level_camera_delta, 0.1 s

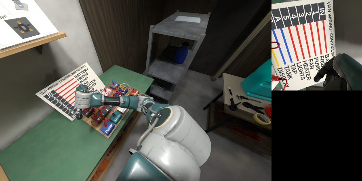R -320 487 396, 13 72 68, -95 -11 29, 14, tips 15 27 125, 15 67 125, 6 43 74, -10 40 66, -21 39 59. Base. Head -54 49. Camera 1521, 0 76 65, 100 0 0

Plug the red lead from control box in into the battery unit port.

R540486534491499498501t500500500i500500500m500500500r500500499l500500500 B500500500
